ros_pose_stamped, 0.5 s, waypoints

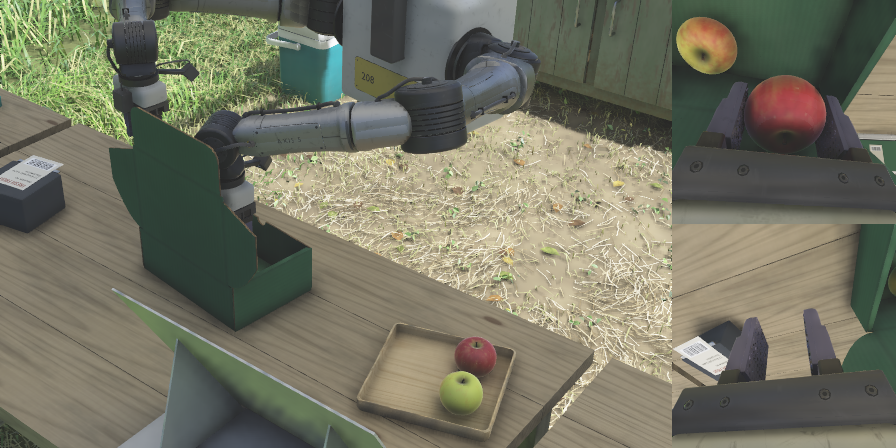R 541 -183 987, -1 0 -100, -3 100 0, 36. L 587 115 931, 0 0 -100, -3 100 0, 62. Base. Camera 1420 1267 1846, -58 -62 -54, -74 68 1
right_pose: {position: {x: 0.5405, y: -0.1826, z: 0.9871}, orientation: {x: 0.013, y: -1.000, z: 0.001, w: 0.003}}
right_gripper: {position: 0.0365}
left_pose: {position: {x: 0.5866, y: 0.1154, z: 0.9306}, orientation: {x: -0.015, y: 1.000, z: 0.001, w: 0.002}}
left_gripper: {position: 0.0625}
base: {forward: 0.0000, left: 0.0000, turn_left: 0.000}

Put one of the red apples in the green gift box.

right_pose: {position: {x: 0.5407, y: -0.1830, z: 0.9871}, orientation: {x: 0.013, y: -1.000, z: 0.001, w: 0.003}}
left_pose: {position: {x: 0.5866, y: 0.1150, z: 0.8572}, orientation: {x: -0.015, y: 1.000, z: 0.001, w: 0.002}}
left_gripper: {position: 0.0525}
base: {forward: 0.0000, left: 0.0001, turn_left: 0.000}
